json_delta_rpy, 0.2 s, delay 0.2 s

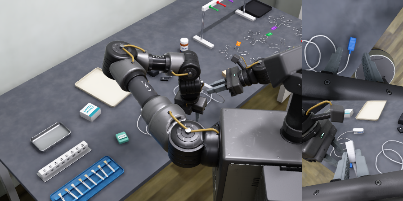R 534 175 161, -1 89 -46, 100 -1 -3, 14. L 471 242 72, 20 -7 -98, -34 -94 0, 42. Camera -678 279 1262, 72 7 -70, 9 -100 -1

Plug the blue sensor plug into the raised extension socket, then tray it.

{"right": {"position": {"x": -2.4, "y": -0.4, "z": 0.5}, "rotation": {"roll": -2.1, "pitch": 11.8, "yaw": -1.3}, "grip": 0.00}, "left": {"position": {"x": 0.3, "y": 0.1, "z": -0.4}}}
